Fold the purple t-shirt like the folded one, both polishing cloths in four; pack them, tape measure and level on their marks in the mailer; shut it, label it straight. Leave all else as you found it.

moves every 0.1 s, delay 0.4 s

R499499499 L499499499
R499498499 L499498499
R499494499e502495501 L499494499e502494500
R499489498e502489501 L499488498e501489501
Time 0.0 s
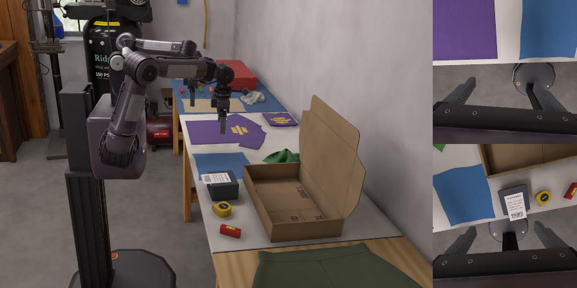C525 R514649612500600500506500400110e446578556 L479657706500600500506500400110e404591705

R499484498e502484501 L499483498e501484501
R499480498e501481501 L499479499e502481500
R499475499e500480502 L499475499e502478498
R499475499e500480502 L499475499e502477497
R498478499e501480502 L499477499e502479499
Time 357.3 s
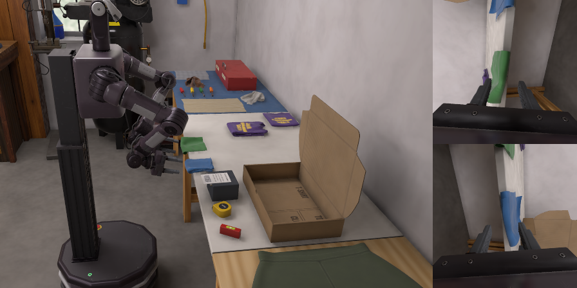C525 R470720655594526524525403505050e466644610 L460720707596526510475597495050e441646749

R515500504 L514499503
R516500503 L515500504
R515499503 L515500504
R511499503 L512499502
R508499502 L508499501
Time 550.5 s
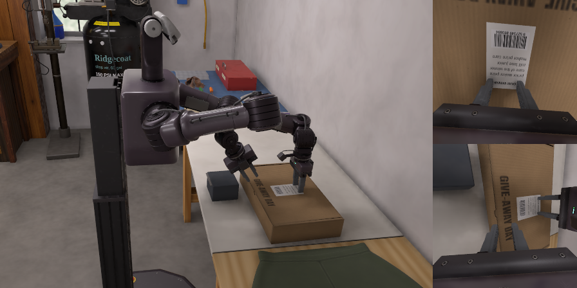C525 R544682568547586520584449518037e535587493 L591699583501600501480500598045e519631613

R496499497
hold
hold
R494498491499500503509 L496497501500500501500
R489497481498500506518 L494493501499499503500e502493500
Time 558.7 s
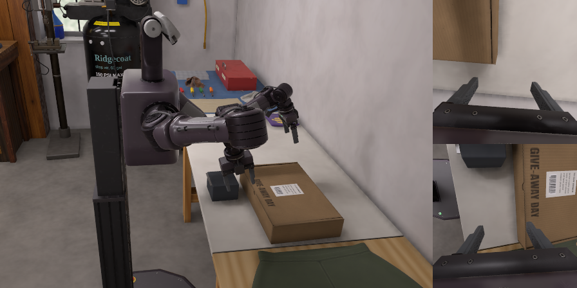C525 R532679550522596515595476520080e524588471 L594673647530595506480500598100e506658624

hold
hold
hold
hold
hold
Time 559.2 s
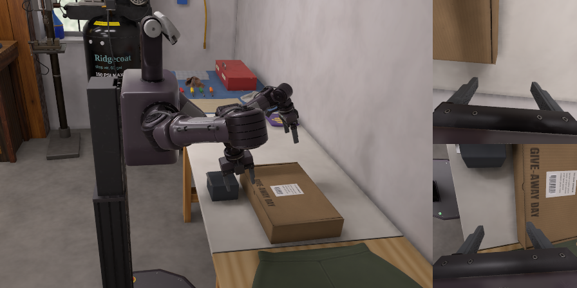C525 R532679550522596515595476520080e524588471 L594673647530595506480500598100e506658624

hold
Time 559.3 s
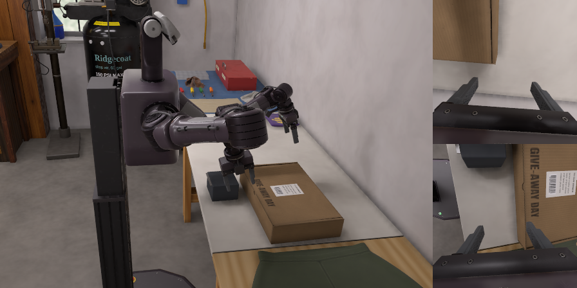C525 R532679550522596515595476520080e524588471 L594673647530595506480500598100e506658624

hold
hold
hold
hold
hold
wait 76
done
